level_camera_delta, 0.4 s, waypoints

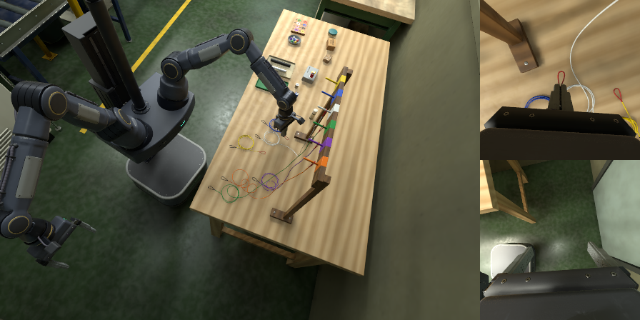R -441 856 91, 31 94 -15, -44 0 -90, 110. L 319 1040 673, 17 97 -16, -72 1 -70, 1. Camera 1080, 8 89 44, 100 -9 0

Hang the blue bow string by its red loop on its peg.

R499500500500500500500 L467343480472481458499
